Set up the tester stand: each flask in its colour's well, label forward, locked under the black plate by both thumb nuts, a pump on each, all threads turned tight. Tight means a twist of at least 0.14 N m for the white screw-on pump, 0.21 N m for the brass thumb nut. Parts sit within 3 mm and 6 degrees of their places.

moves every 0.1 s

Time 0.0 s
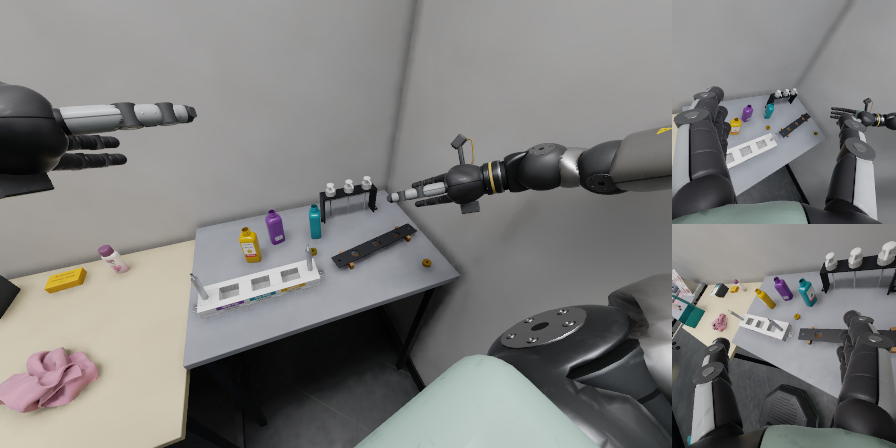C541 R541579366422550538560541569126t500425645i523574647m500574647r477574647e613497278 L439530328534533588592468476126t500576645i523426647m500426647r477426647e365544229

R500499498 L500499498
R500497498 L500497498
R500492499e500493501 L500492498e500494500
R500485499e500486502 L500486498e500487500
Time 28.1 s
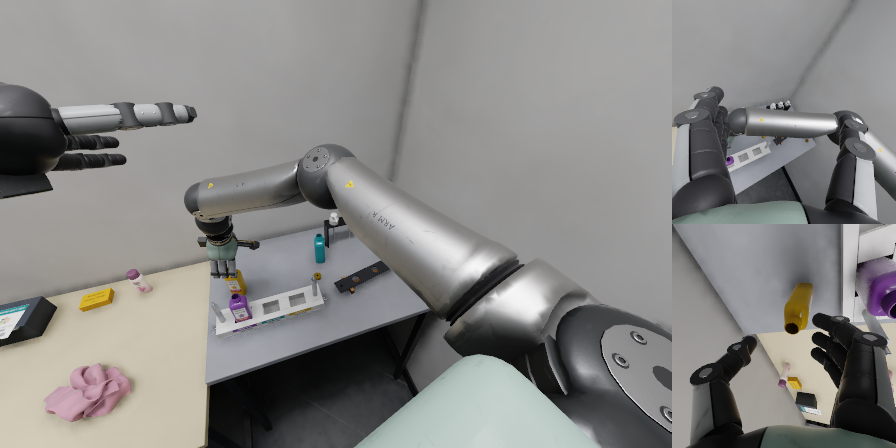C541 R419646378480594527508529405064t500458645i523540646m500540646r477540647e499550335 L440530328534533588592467476126t500576645i523426647m500426647r477426647e366544228

R498525498t500501500i500499500m500500501r500499500
R498527498t500507499i500496500m500496500r500496500
R499526498t500501500i500499500m500499500r500499500
R501525498500501500500t500504500i500498500m500497500r500497500
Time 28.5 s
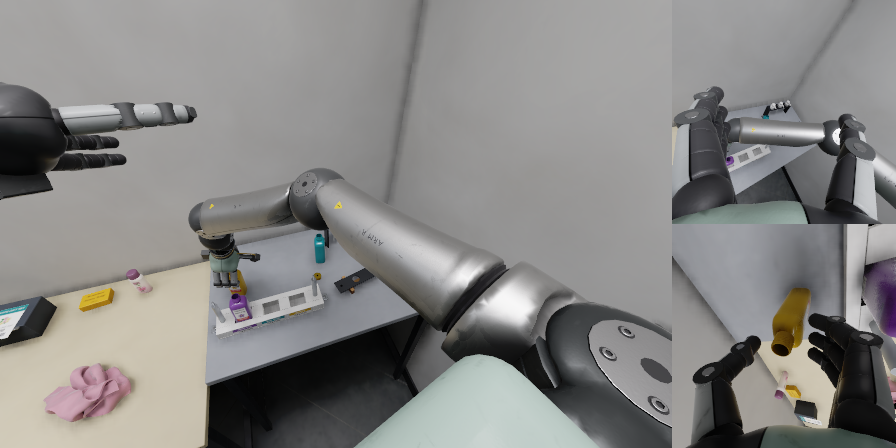C541 R417658377480594528508529405056t500463645i523536647m500537647r477536647e495559332 L440530328534533588592467476126t500576645i523426647m500426647r477426647e366544228

R503521499t500515497i500492499m500492499r500491499
R502516499t500503500i500497500m500497500r500497500
R502508500t500504500i500495500m500495500r500495500
Rt500497501i500496500m500496500r500496500
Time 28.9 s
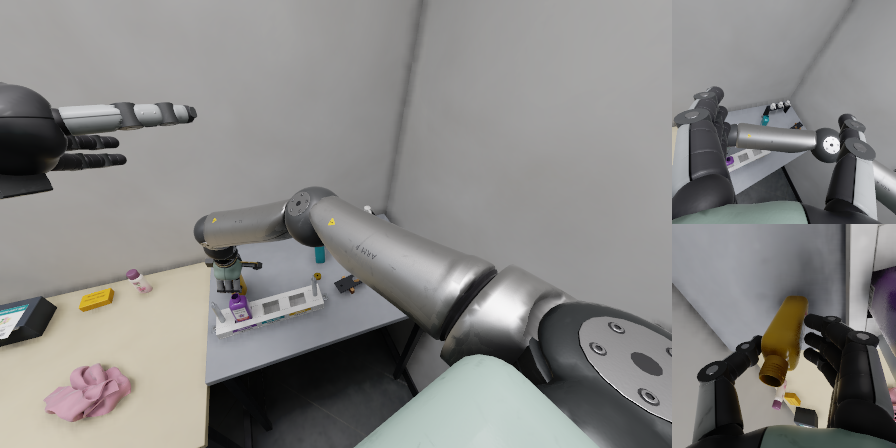C541 R417667377481594528507529405044t500470644i523531646m500532646r477531647e493565330 L440530328534533588592467476126t500576645i523426647m500426647r477426647e366544228

Rr500495500
Ri500495500m500495500r500495500
Ri500496500m500496500r500495500
R502499499i500496500m500499500
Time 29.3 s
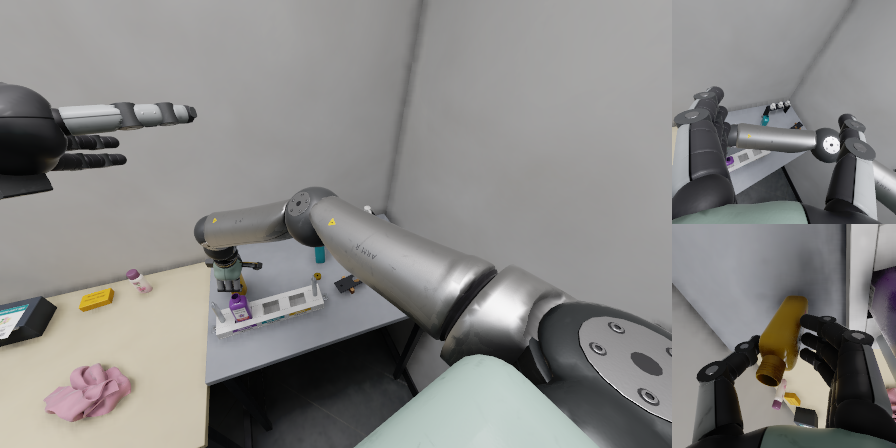C541 R417667377480594528507529405042t500468645i523527646m500528646r477526646e493565330 L440530328534533588592468476126t500576645i523426647m500426647r477426647e366544228

R502496499t500512497i500496499m500495499r500495499
R505482499500499501500t500525492i500490497m500488497r500490497e507484507
R510467499500498502500t500534486i500484495m500482495r500485495
R525463496500496503500t500528488m500482494r500485494e539470529
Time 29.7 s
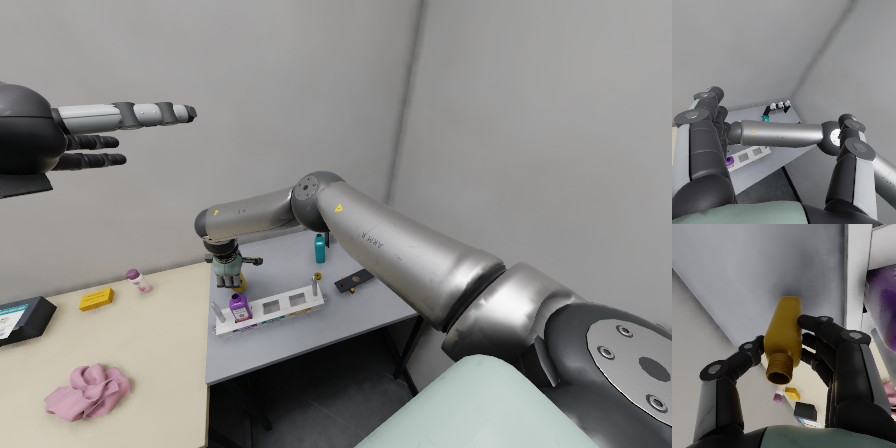C541 R419660377479594528508530405035t500474643i523523646m500527646r477523646e498558334 L440530328534533588592467476126t500576645i523426647m500426647r477426647e366544228

R541465491500493503500t500525490i500484495m500480494r500483494e557471534
R554475489500492501500t500523492i500486496m500481495r500484495
R560488487500492499500t500522493m500482495r500485496
R563498486498493497500t500521493i500487496m500483495r500486496
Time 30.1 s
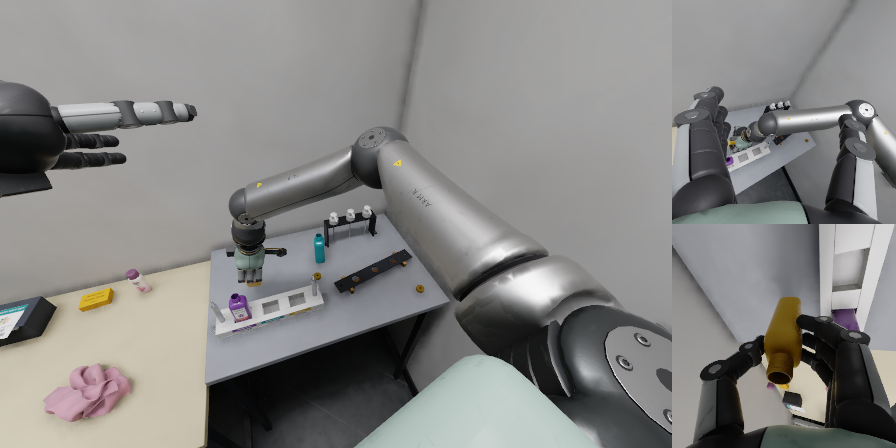C541 R439650372474593526518531406035t500474644i523522646m500526647r477522646e523546347 L440529328534533588592468476126t500576645i523426647m500426647r477426647e365544228

R561500486496493495500t500520493i500489497m500484496r500488496
R558503488493492495500t500520493i500490497m500485496e545493507
R553505489489492496500t500519494m500486496r500489497e539496504
R538509493490495497500t500518495i500491498r500490497
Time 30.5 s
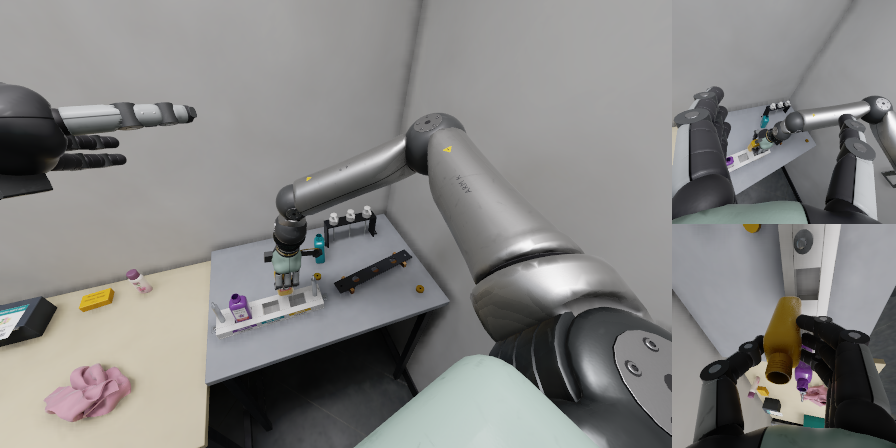C541 R464652367478597513529520407035t500474644i523522646m500526647r477522646e544543350 L440530328534533588592468476126t500576645i523426647m500426647r477426647e365544228

R520513496494497498500t500517495
R508510498m500487497
R502503498499500499500t500517495i500492498
Rt500516495r500491497
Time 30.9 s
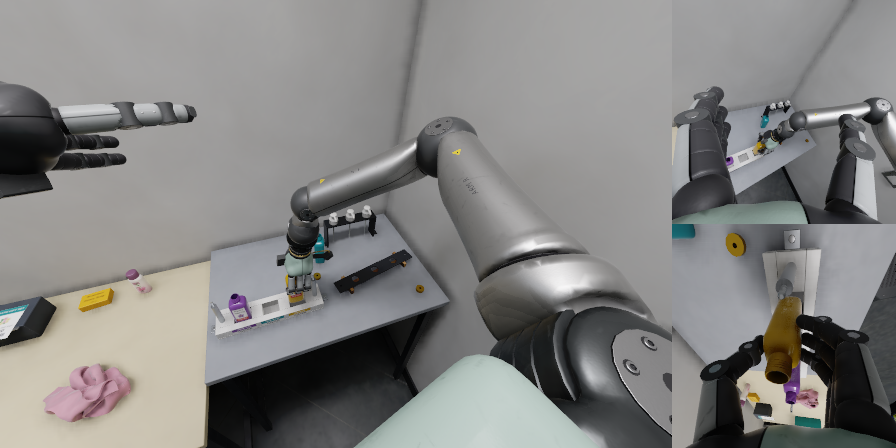C541 R469656365479597507532514406035t500473644i523522646m500526647r477522646e547545350 L440530328534533588592468476126t500576645i523426647m500426647r477426647e365544228

Rm500488496
Rt500515496
R501499499i500493498m500488497
hold
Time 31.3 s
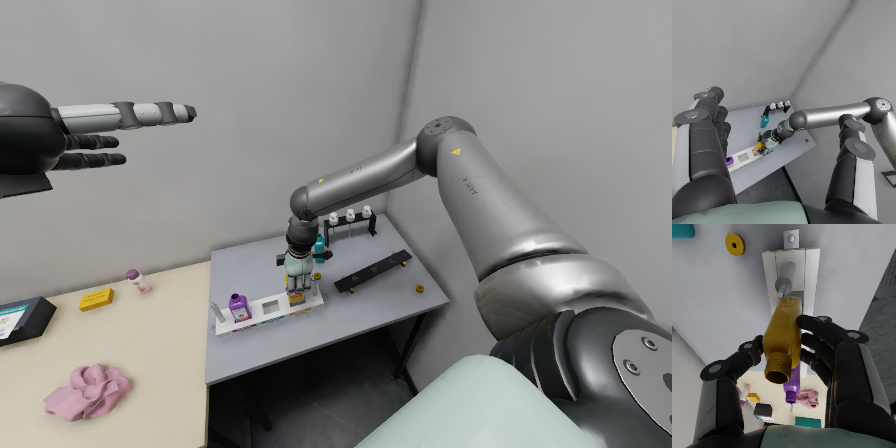C541 R469655365479598507532514406036t500473644i523522646m500526647r477522646e547545351 L440529328534533588592468476126t500576645i523426647m500426647r477426647e365544228

Rr500492498
hold
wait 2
R500499498
hold
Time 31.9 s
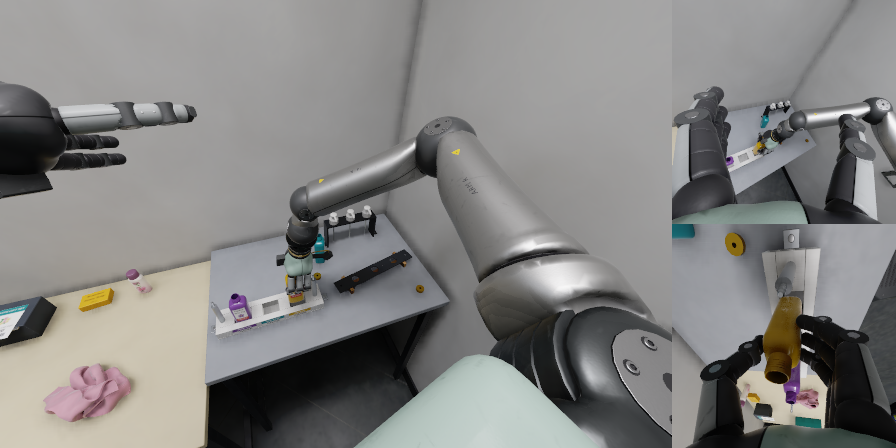C541 R469656365479598507532514406036t500473644i523522646m500526647r477522646e546545351 L440529328534533588592468476126t500576645i523426647m500426647r477426647e365544228

R500498499t500514496m500489497
hold
Ri500494498
R500500499
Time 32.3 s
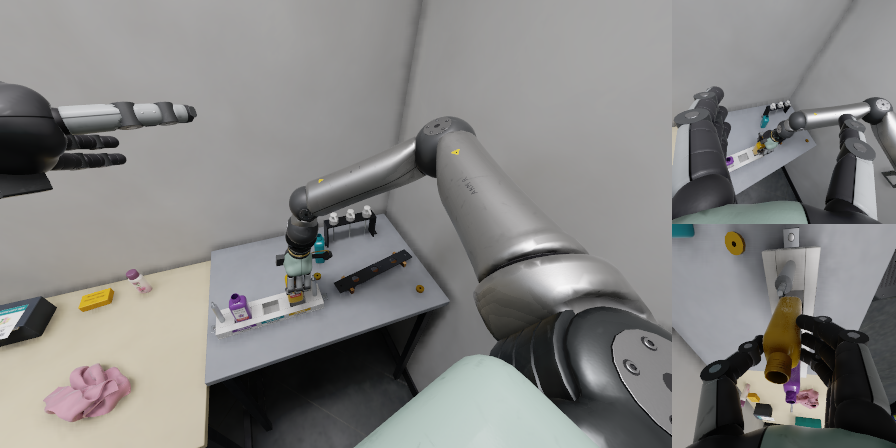C541 R469655365479598507532514406036t500473644i523522646m500526647r477522646e546545351 L440530328534533588592468476126t500576645i523426647m500426647r477426647e365544228

R500504498501498498500
R500506497501498497500
R500506498501499498500
R500505498e498511501
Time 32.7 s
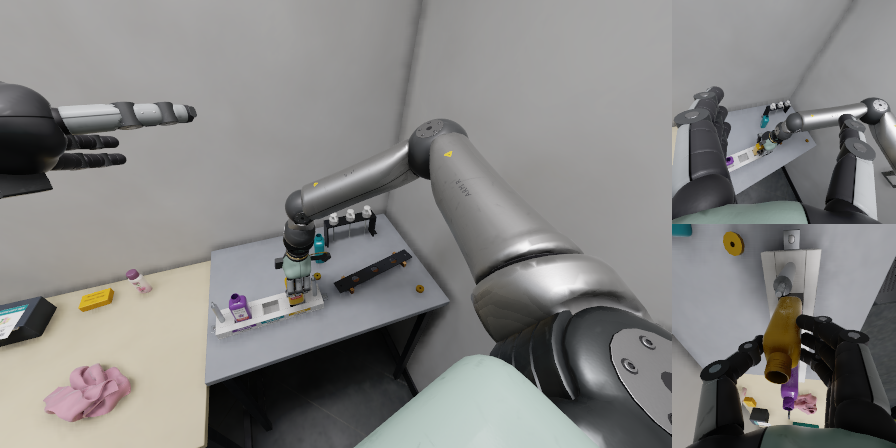C541 R469658365482598508534514407036t500473644i523522646m500526647r477522646e543546351 L440530328534533588592468476126t500576645i523426647m500426647r477426647e365544228

R501505499e501512501
R502504500e498508500
R501502499e497505500
hold
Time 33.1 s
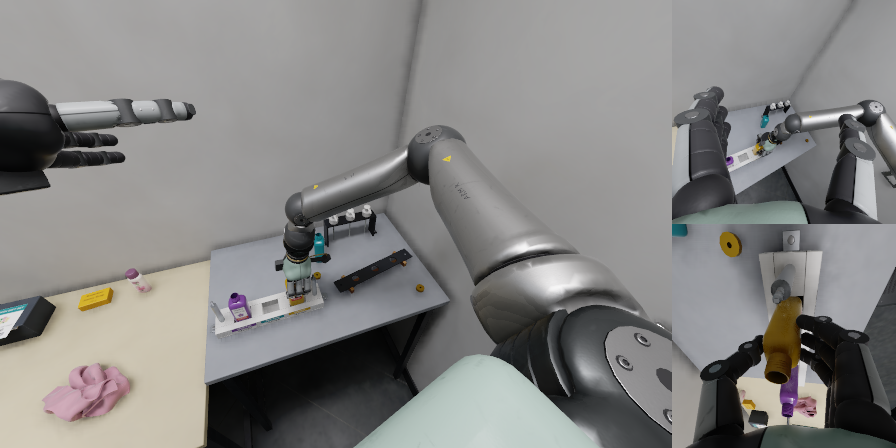C541 R469659365482598508534514407036t500473644i523522646m500526647r477522646e544549351 L440529328534533588592468476126t500576645i523426647m500426647r477426647e365543228

hold
hold
hold
hold
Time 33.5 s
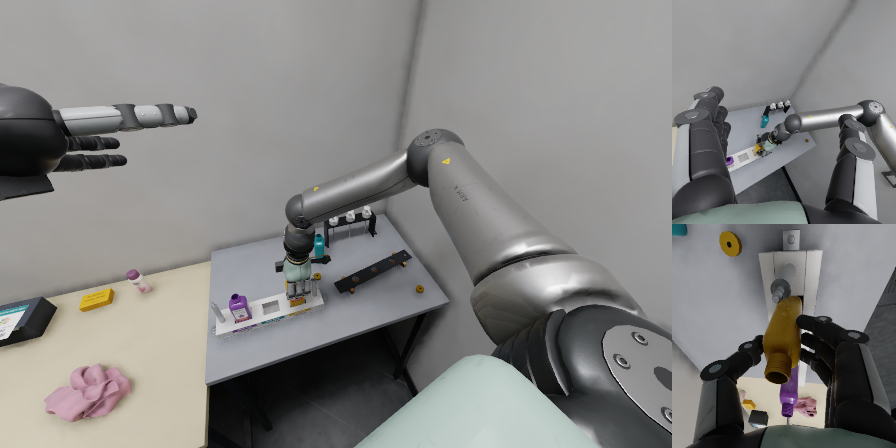C541 R469661365482598508534514407036t500473644i523522646m500526647r477522646e544550351 L440530328534533588592468476126t500576645i523426647m500426647r477426647e365544228

R501503499
R501508499t500511497i500495499m500491498r500494498
R501511499t500504499i500498499m500497499r500498499
R501509499t500499500i500501500m500501500r500501500
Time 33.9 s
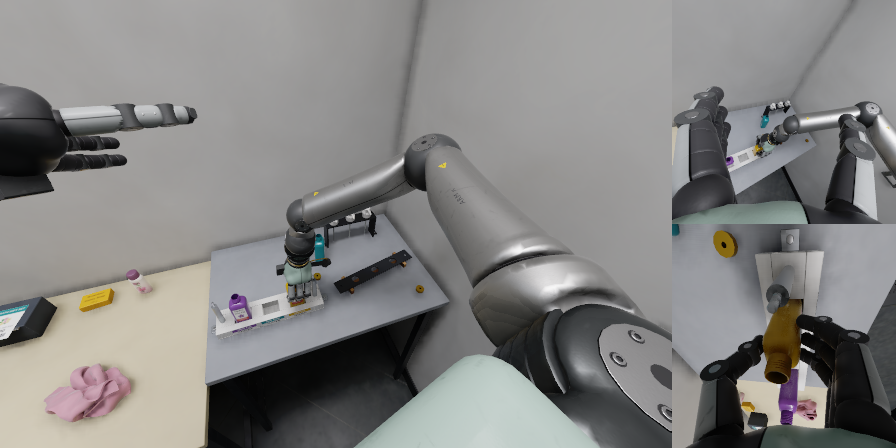C541 R469665365482598508535514407037t500472645i523523646m500527647r477522646e543552351 L440530328534533588592468476126t500576645i523426647m500426647r477426647e365544228

R501504499
R500500499t500499500i500501500m500501500r500501500
Ri500501500m500501500r500501500
Rt500497500i500503500m500503500r500503500
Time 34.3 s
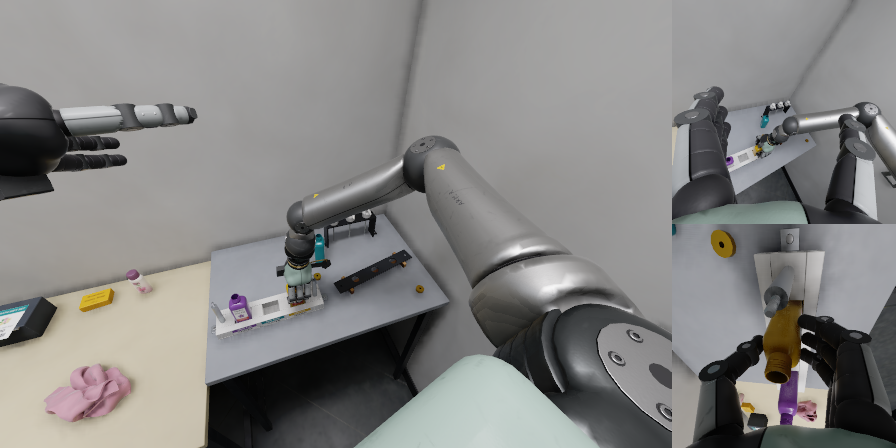C541 R469665365482598508534514407040t500471645i523524646m500528647r477524647e543553351 L440530328534533588592468476126t500576645i523426647m500426647r477426647e365544228

Rt500493500i500509500m500506500r500510500
Rt500491500i500513500m500507500r500511500
Rt500494500m500505500
Rt500497500i500504500r500504500
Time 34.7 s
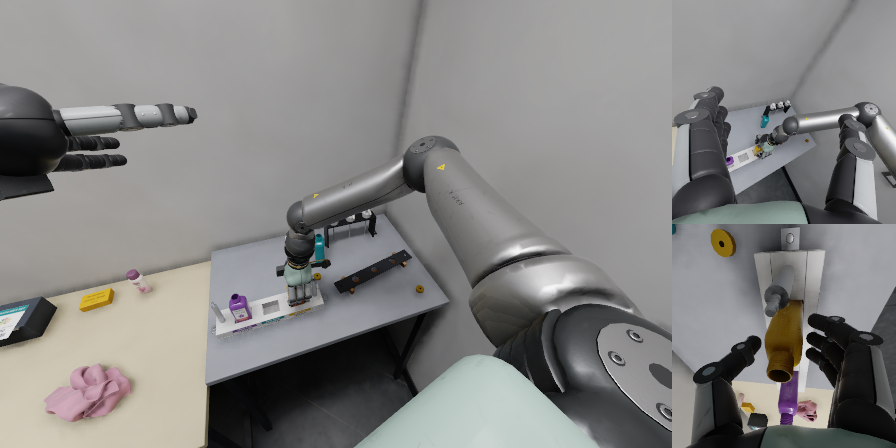C541 R469665365482598508534514407053t500463645i523536646m500535647r477534647e543553351 L440530328534533588592468476126t500576645i523426647m500426647r477426647e365544228

R501493499
R501479499
R502464502501498500500
R504453507504494500500
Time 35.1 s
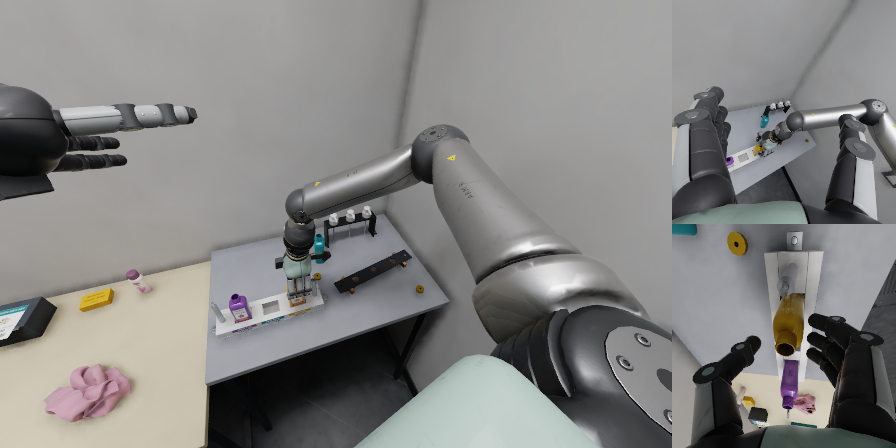C541 R469654366482598509537515408054t500463645i523536646m500535647r477535647e545548351 L440530328534533588592468476126t500576645i523426647m500426647r477426647e365544228

R507450516509487499500
R512459531515476497500e510469495
R516471544518468495500t500497500i500502500m500503500r500503500e513480496
R517482550517465493500t500494500i500505500m500506500r500506500e515498499
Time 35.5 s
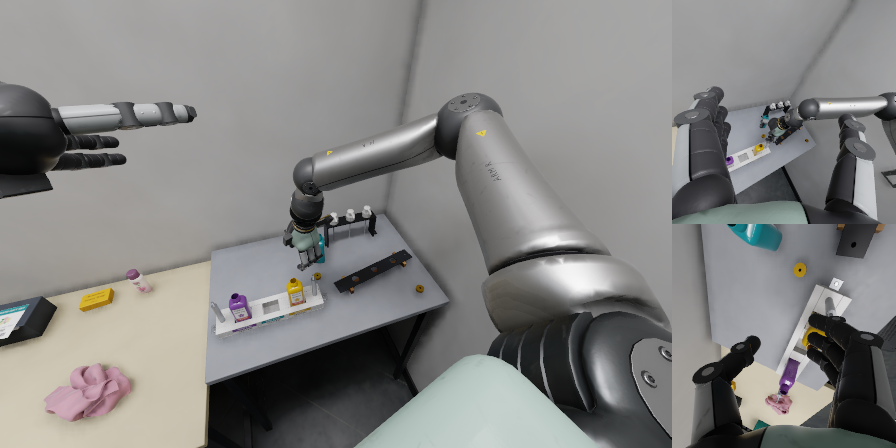C541 R474638382480595524569531434056t500462645i523536646m500536647r477536647e552536350 L440529328534533588592468476126t500576645i523426647m500426647r477426647e365544229

R519492554514464492500r500506500e511507501
R520502554508463492500e507513502
R520509553504463495500
R517516546499466500500
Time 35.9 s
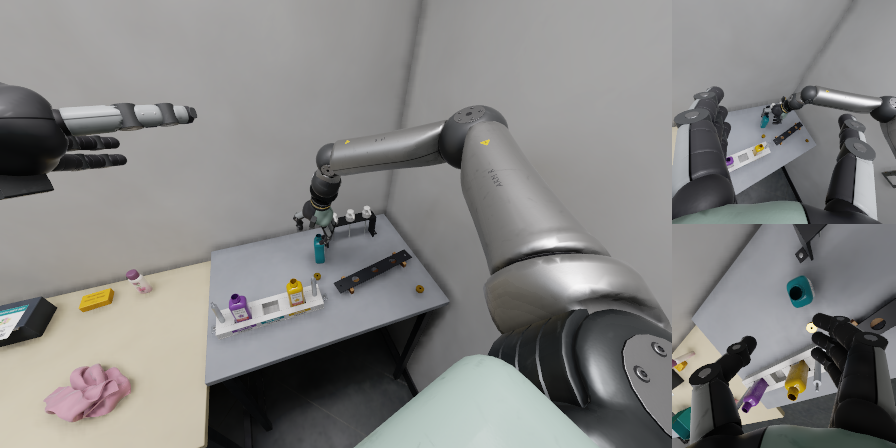C541 R481640402477595523593528478065t500458645i523540646m500540647r477541647e556540350 L440530328534533588592468476126t500576645i523426647m500426647r477426647e365544228

R513517537497471503500e491525504
R510513526498478503500
R507509515499487503500
R503503505500494502500
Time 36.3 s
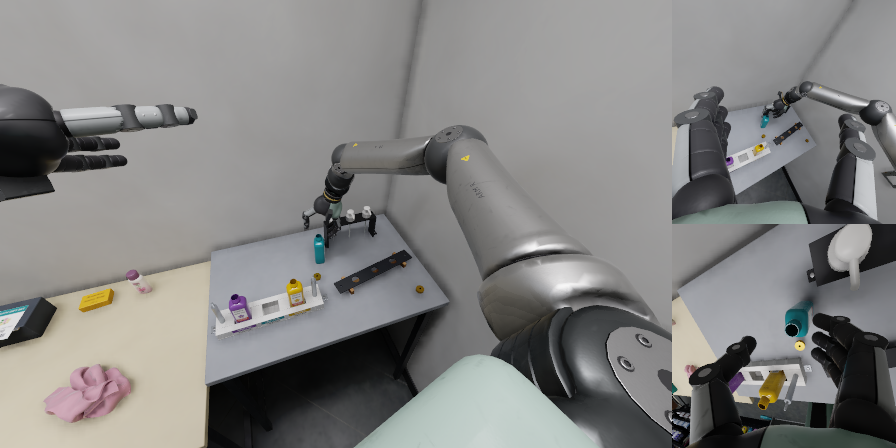C541 R486646415468594510594532509065t500458645i523540646m500541647r477541647e552548350 L440530328534533588592468477126t500576645i523426647m500426647r477426647e365544228

hold
R500498498
hold
hold
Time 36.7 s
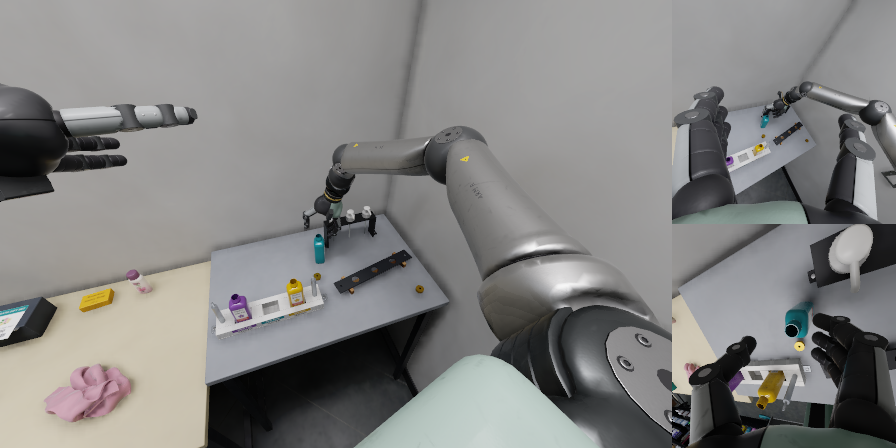C541 R486646415467594510594532510065t500458645i523540646m500541647r477541647e552549351 L440530328534533588592468476126t500576645i523426647m500426647r477426647e365544228

hold
R500510498500501500500t500503500i500497500m500497500r500497500
R500521497500502500500t500505500i500495500m500495500r500495500
R499526497500503499500t500505500
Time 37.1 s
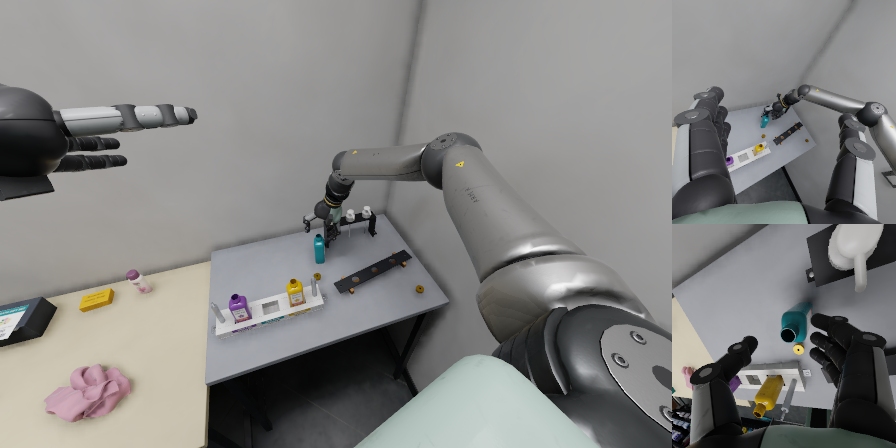C541 R486652415468594510595532508060t500460645i523537646m500538647r477538647e551552351 L440530328534533588592468476126t500576645i523426647m500426647r477426647e365544228

R499528498i500498500m500498500r500498500
R500527498500502500500t500512498i500494499m500494499r500494499
R501526498t500502500i500497500m500497500r500497500
R501522498t500504500i500495500m500494500r500494500
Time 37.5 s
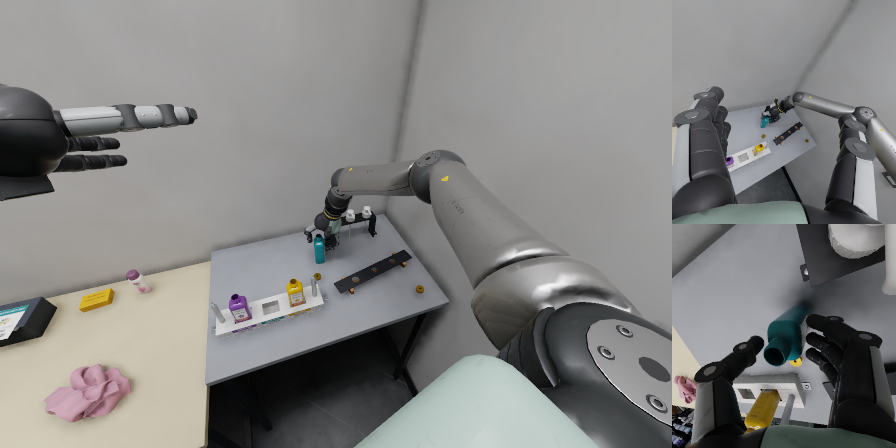C541 R486665415468594511595531505049t500467644i523533646m500533646r477533646e548559351 L440530328534533588592468476126t500576645i523426647m500426647r477426647e365544228

R501516499501500500500t500504501i500493501m500493500r500493500
R500508499t500504501i500490501m500494500r500490500
Rt500504500i500496500m500495500r500495500
R500499498t500505500i500495500m500501500r500495500
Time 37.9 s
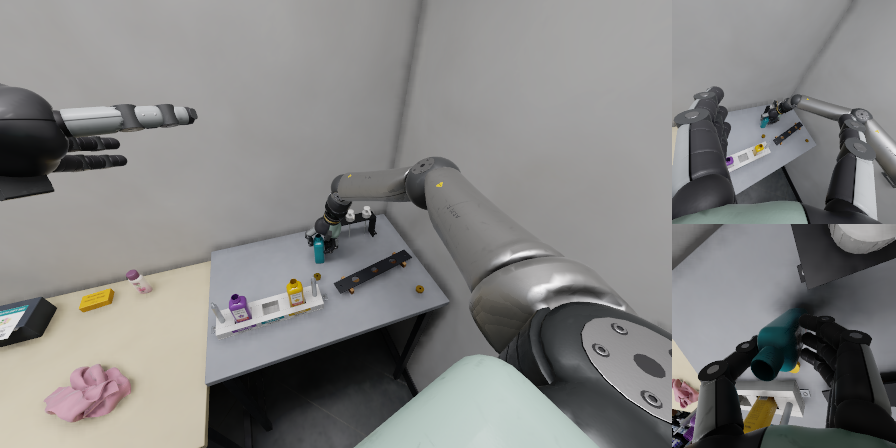C541 R485668415468594511595531506041t500469645i523525647m500528647r477526646e546562350 L440530328534533588592468476126t500576645i523426647m500426647r477426647e365544228

Rt500509498i500497499m500496499r500497499
Rt500521493i500490497m500489497r500491497
R501499498t500531487i500485495m500481495r500484495
R500496498t500528488
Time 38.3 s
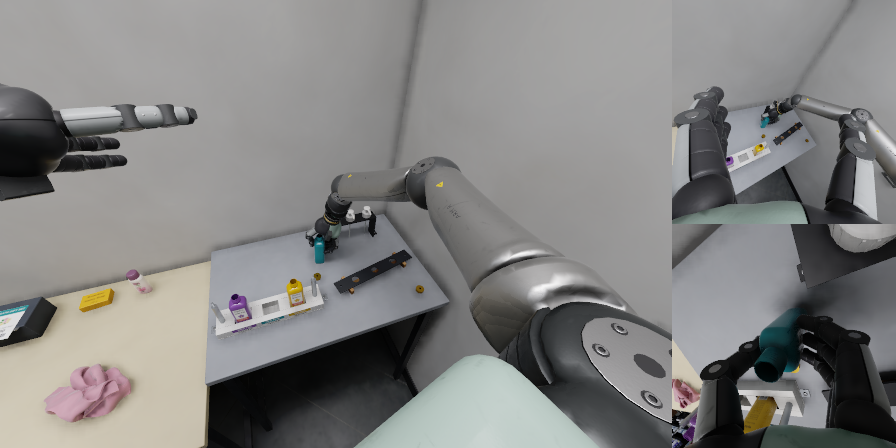C541 R486668415469594511595531506037t500474644i523523646m500528646r477526646e547562350 L440530328534533588592468476126t500576645i523426647m500426647r477426647e365544228

R499483496500502500500t500527489i500486496m500480495r500483495
R496468492501505500500t500521493i500488497m500483496r500486496
R490455483503512498500t500518494i500489497m500484496r500487497
R483451472504519497500t500516495i500490497m500485496r500488497
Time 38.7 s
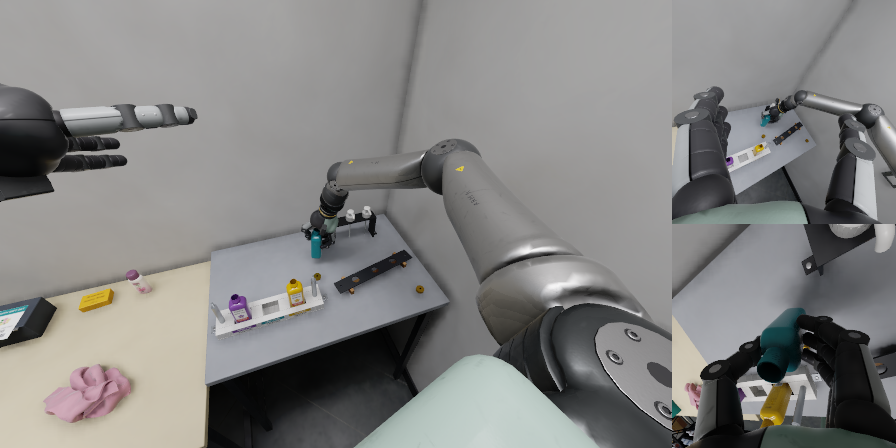C541 R482654409472594518595529494037t500474644i523523646m500528647r477525646e552554350 L440530328534533588592468476126t500576645i523426647m500426647r477426647e365544227

R478451464504523498500t500519494i500489497m500484496r500487497
R476457461503525500500t500521493i500488497m500483495r500486496
R473467457500525503500e488483499
R470476453498524505500e481490500
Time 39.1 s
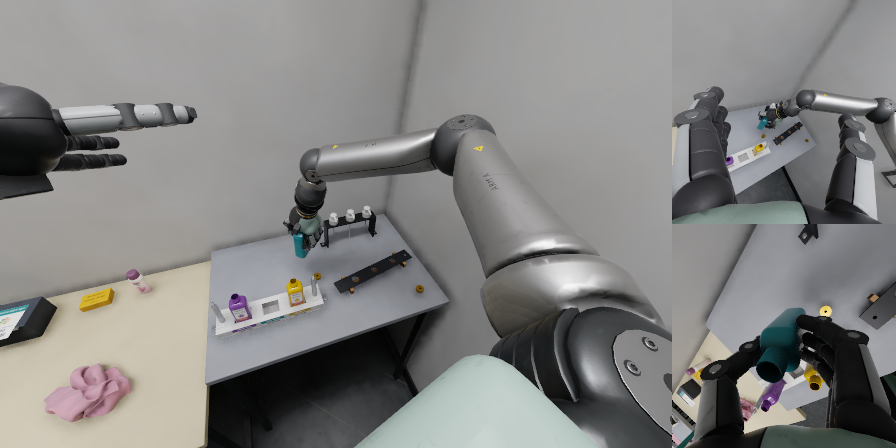C541 R471637393479593529586532460036t500474644i523522646m500528647r477525646e554544350 L440530328534533588592468476126t500576645i523426647m500426647r477426647e365544228

R469485451496523506500t500520493i500489496r500487496e480497500
R468492449493522508500
R468498448492522508500t500519494i500490497m500485496r500488497
R469503450491523506500
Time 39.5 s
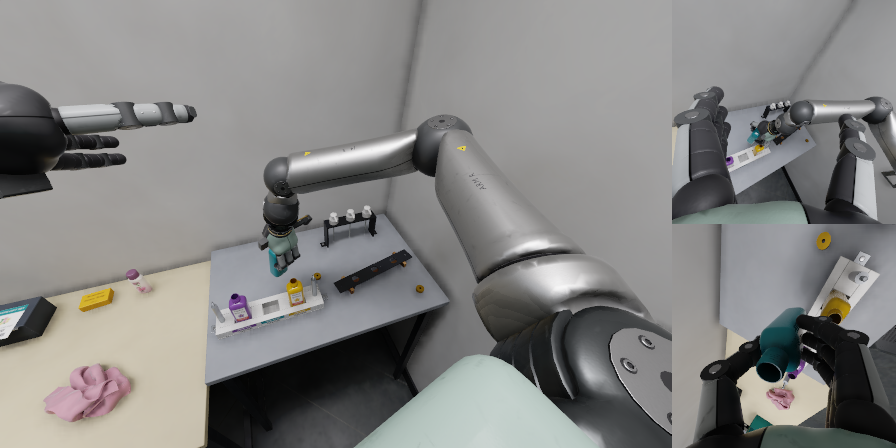C541 R457635371478594528564535431037t500474644i523522646m500528647r477525646e545544350 L440530328534533588592468476126t500576645i523426647m500426647r477426647e365544228

R471515454490525500500
R474525461490527494500
R484534476491524488500e435514484
R494536491494518485500e439508479
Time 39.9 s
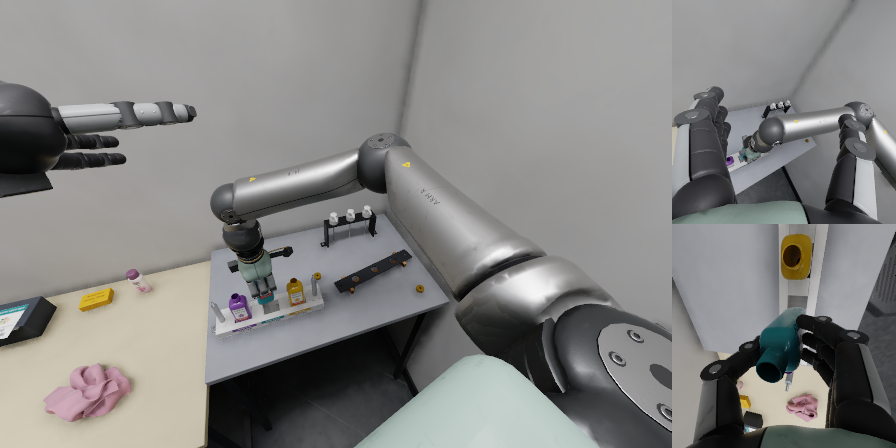C541 R449647358498598519537519409037t500474644i523522646m500528647r477525647e522550347 L440529328534533588592467477126t500576645i523426647m500426647r477426647e366544228

R499530498497512488500e453506481
R501521499499506494500t500518494i500491497e472505487
R503510500e489503494
Re497502499
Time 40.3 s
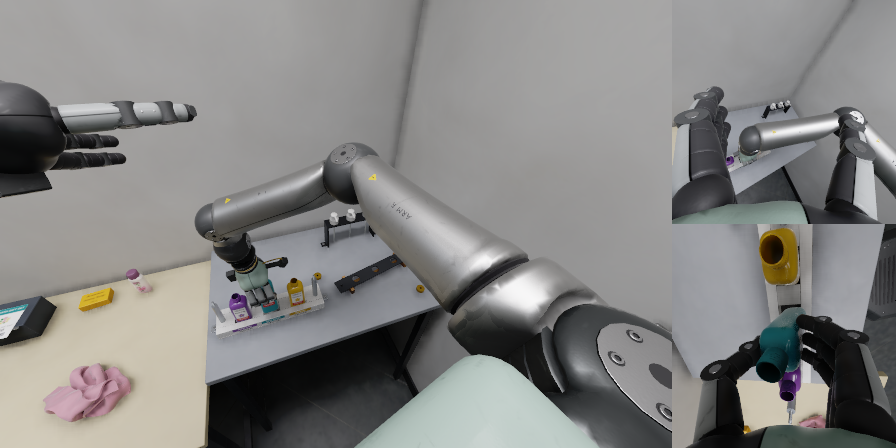C541 R449655358508598517531514406037t500474644i523522646m500528647r477525647e509551341 L440529328534533588592467476126t500576645i523426647m500426647r477426647e366543228

hold
hold
R501501499
hold
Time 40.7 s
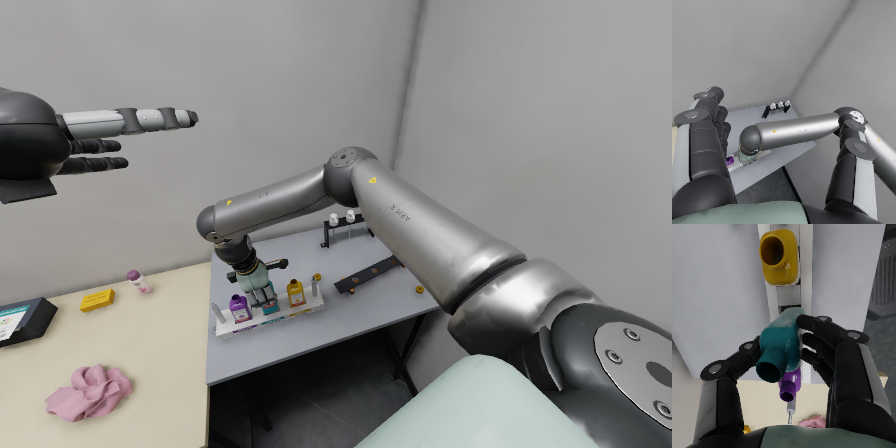C541 R449657358508598517531514406037t500474644i523522646m500528647r477525647e508553341 L440531328534533588592467476126t500576645i523426647m500426647r477426647e365545228

hold
hold
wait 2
R502498500
hold
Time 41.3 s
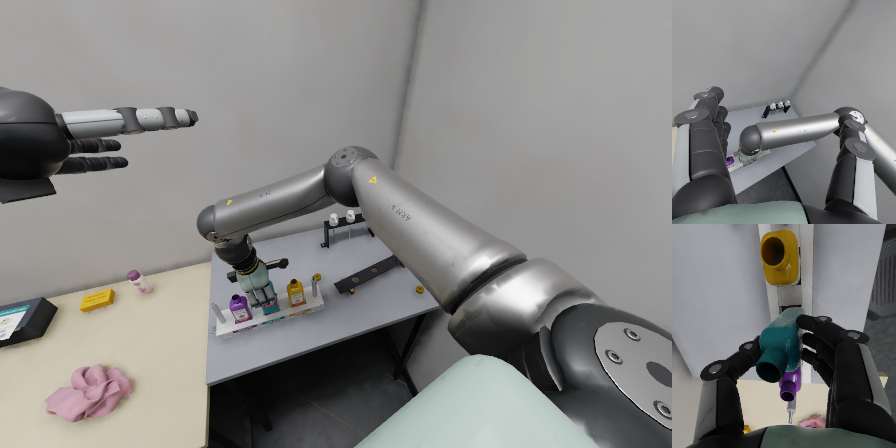C541 R449657358507598517531514406037t500474644i523522646m500528647r477525647e509553341 L440531328534533588592468476126t500576645i523426647m500426647r477426647e365545228

hold
R502499499
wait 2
R501500499502500501500
R501501500505501502500
R501501500506501502500
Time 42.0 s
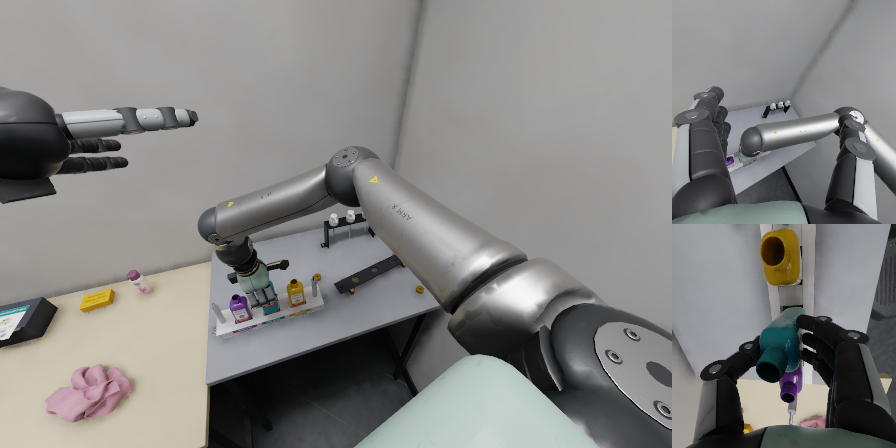C541 R449657358506598521530518406037t500474644i523522646m500528647r477525647e509553341 L440531328534533588592467476126t500576645i523426647m500426647r477426647e365545228

R501502499505501502500
R501504499503501502500
R502507500
R502507500
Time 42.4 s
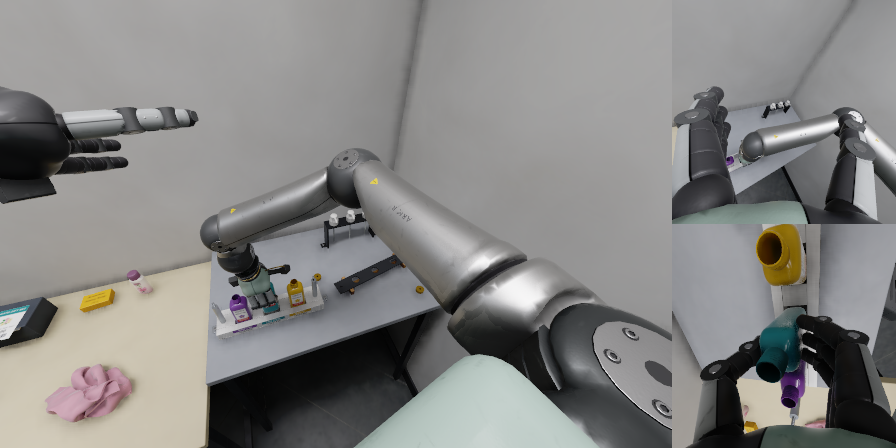C541 R449660358504597525529523407037t500474644i523522646m500528647r477525647e510555342 L440531328534533588592468476126t500576645i523426647m500426647r477426647e365545228

R501506499
R501505499
R501505499
hold
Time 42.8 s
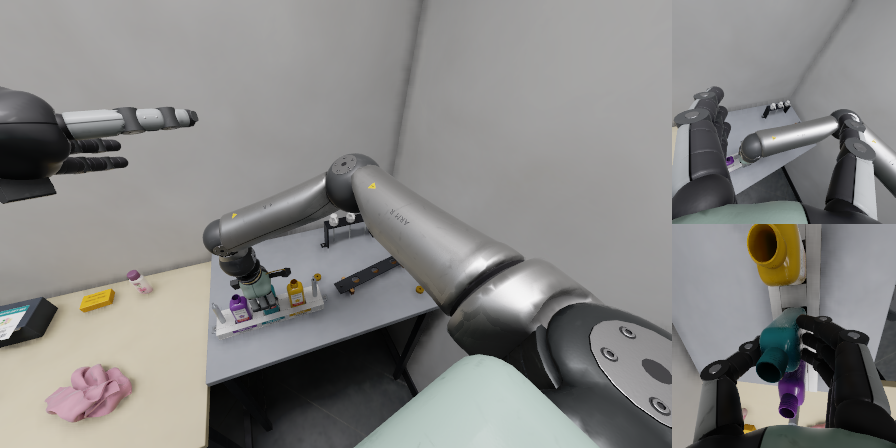C541 R449662358504597525529523407037t500474644i523522646m500528647r477525647e509557341 L440531328534533588592467476126t500576645i523426647m500426647r477426647e365545228

hold
hold
R502504499
R502510499t500514496i500493498m500488497r500491497
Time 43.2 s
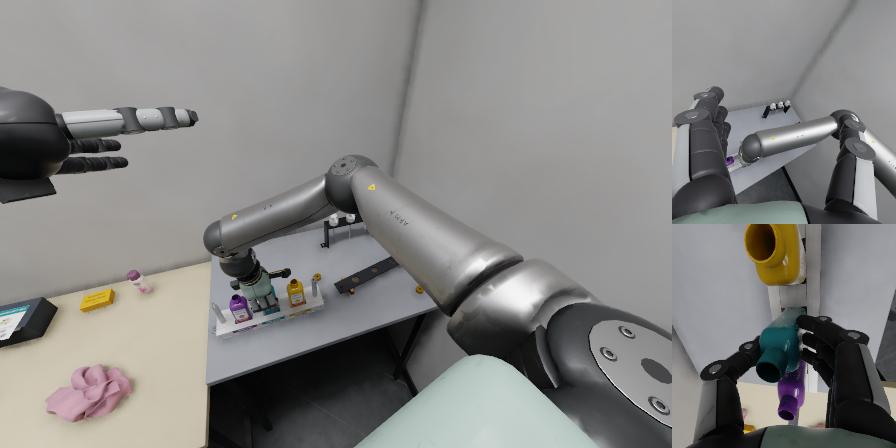C541 R449664358504597525529523407037t500474644i523522646m500528647r477525647e509557341 L440531328534533588592468476126t500576645i523426647m500426647r477426647e365545228

R501512499t500505499i500498499m500496499r500497499
R501510500t500499500i500501500m500501500r500501500
R501505500
Rt500499500i500501500m500501500r500501500
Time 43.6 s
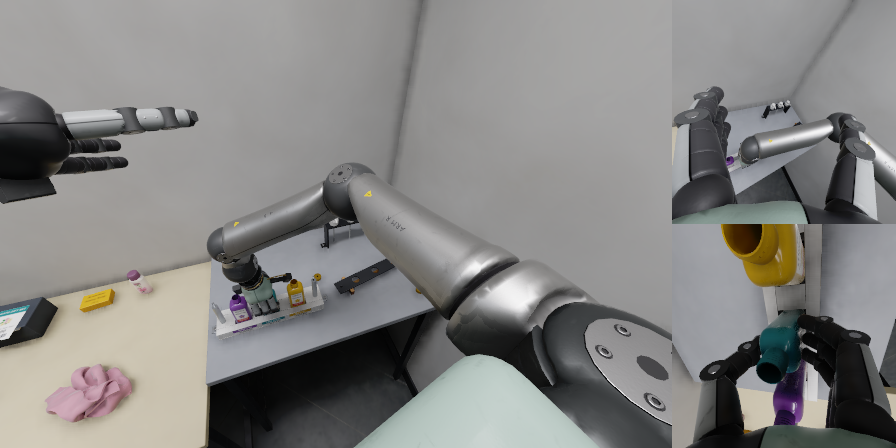C541 R449668358504597525529523407039t500472644i523524646m500529647r477526647e508560341 L440531328534533588592467476126t500576645i523426647m500426647r477426647e365545228

Ri500501500m500501500r500501500
Rt500497500i500503500m500503500r500503500
Rt500493500i500510500m500507500r500508500
Rt500491500i500512500r500509500
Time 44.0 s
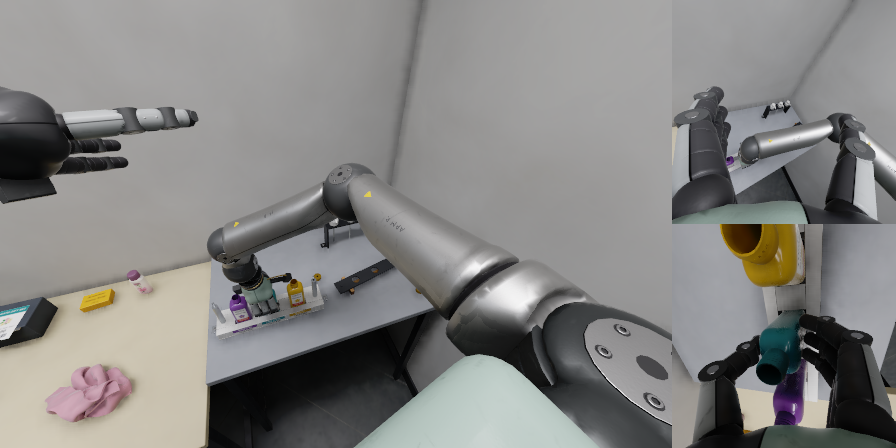C541 R449668359504597525529523407045t500469644i523527646m500532647r477529647e508560341 L440531328534533588592467476126t500576645i523426647m500426647r477426647e365545228

Rt500494500i500508500m500504500r500506500
Rm500501500
R502489499m500499500
R502473499t500499501
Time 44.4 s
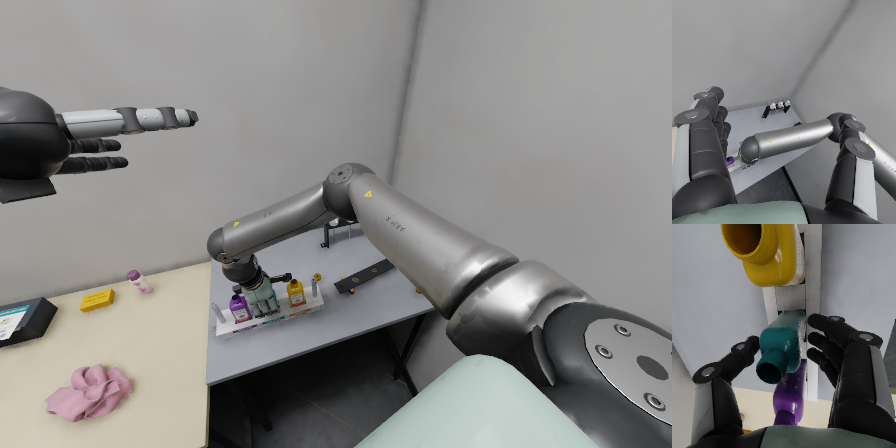C541 R449667358504597525529523407054t500464644i523535646m500536647r477535647e508559341 L440531328534533588592467476126t500576645i523426647m500426647r477426647e365545228

R507459502501499501500
R517453507501498503500
R532456514501497507500t500497500i500504500m500503500r500504500e550469518
R547468521501496510500t500493500i500507500m500507500r500507500
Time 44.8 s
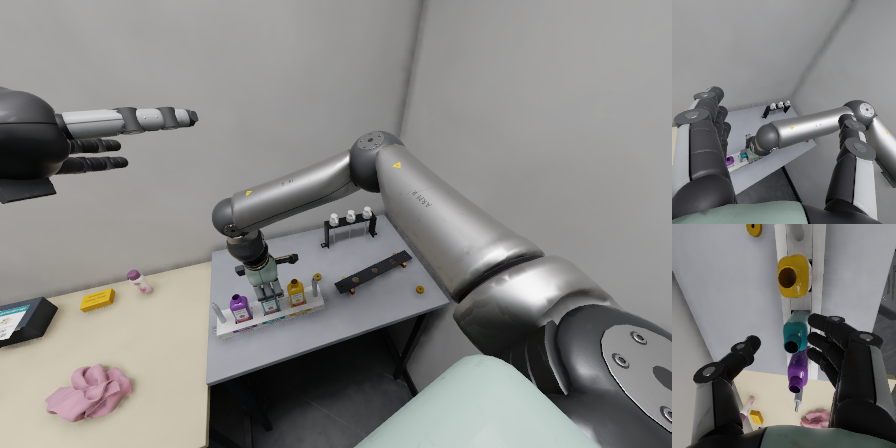C541 R456648362498596527530526408055t500463645i523536646m500535647r477536647e523547347 L440531328535533588592467476126t500576645i523426647m500426647r477426647e366545228

R557478525502495511500t500490500i500510500m500510500r500510500
R560484525502495508500t500491500i500508500m500509500r500508500
R559489525502496504500
R558493525503496501500e563497493
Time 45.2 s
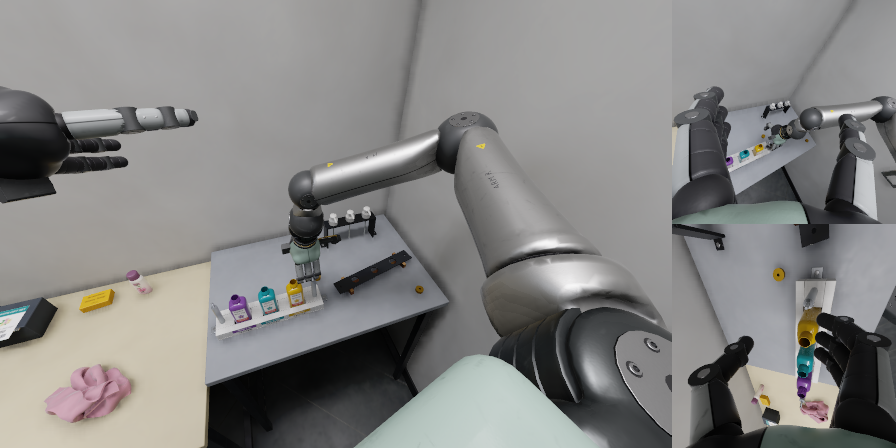C541 R479641372485594529533533411074t500454645i523545646m500545647r477545647e557543350 L440531328534533588592468476126t500576645i523426647m500426647r477426647e364545228

R557497525502496498500e553497490
R556501524501497495500
R557509525499497494500
R556517525496497493500
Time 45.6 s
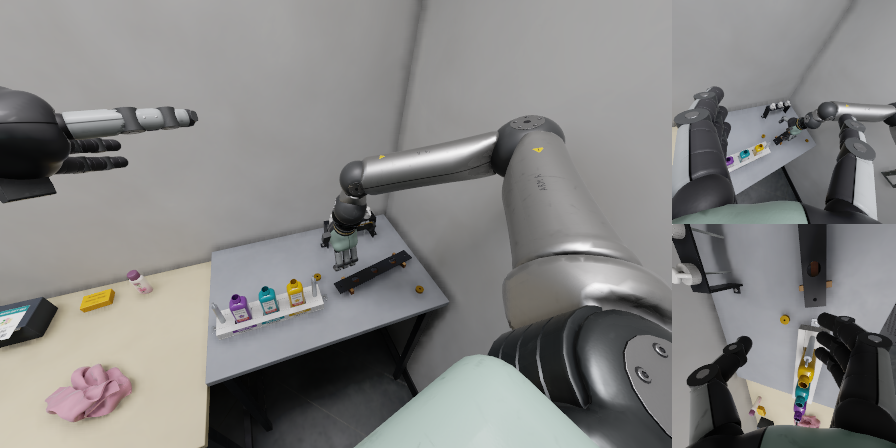C541 R504642384488595530539532414076t500453645i523545646m500546647r477545647e578544345 L440531328534533588592468476126t500576645i523426647m500426647r477426647e365545228

R553525524492496493500
R549533522488496494500
R542536519487497495500
R538537517487497495500
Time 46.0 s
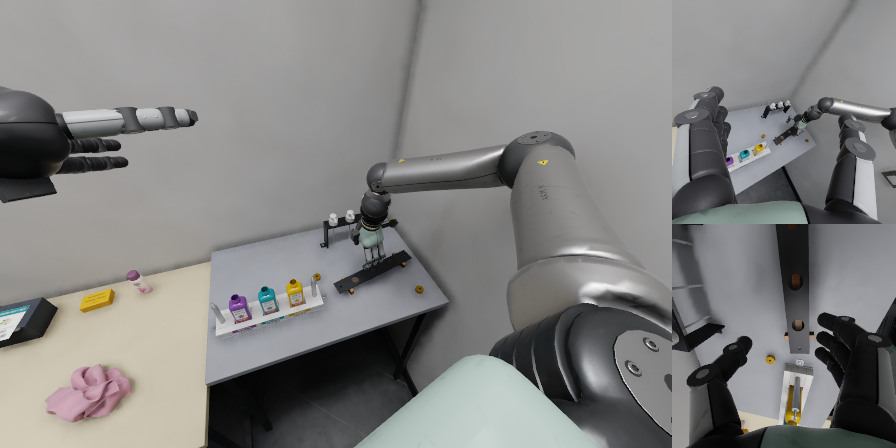C541 R526656393496599514546514413076t500453645i523546646m500546647r477546647e581549344 L440531328534533588592468476126t500576645i523426647m500426647r477426647e364545228

R532531514489497496500
R523522510492498497500
R513512505495499498500
hold
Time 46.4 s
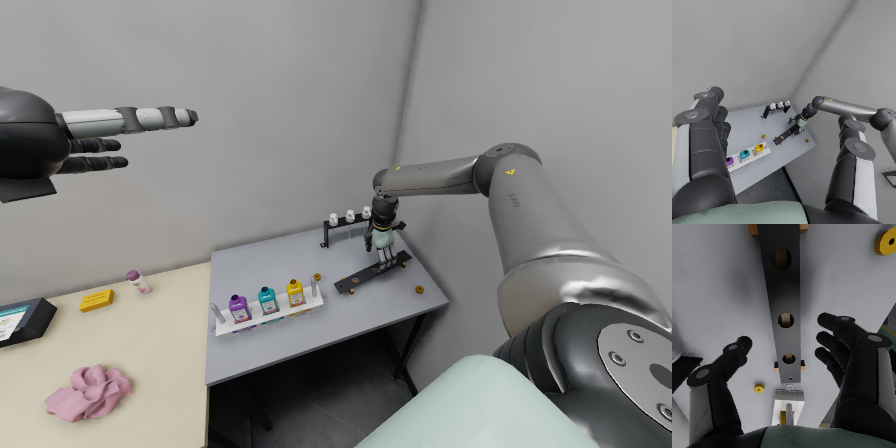C541 R537667398500600500550500413076t500453645i523546646m500546647r477546647e574555347 L440531328534533588592468476126t500576645i523426647m500426647r477426647e365545228

R501499498
hold
hold
hold
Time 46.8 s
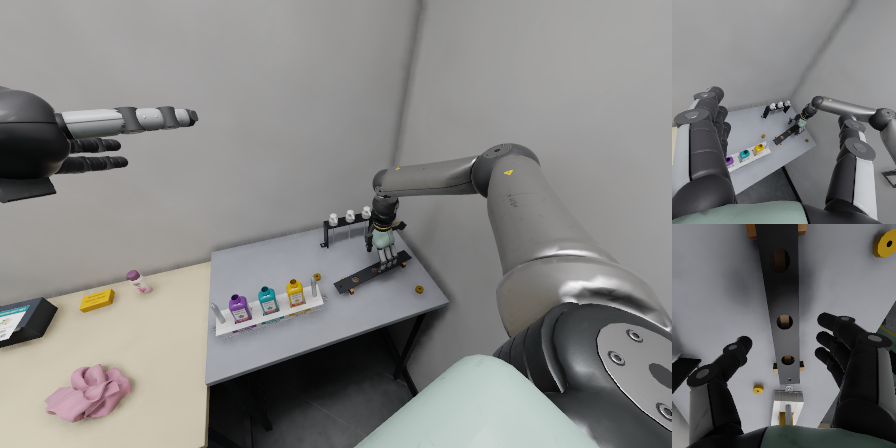C541 R537667398500600500550500413076t500453645i523546646m500546647r477546647e574555347 L440531328534533588592468476126t500576645i523426647m500426647r477426647e365545228

hold
R500499499
R499499499
R499499498
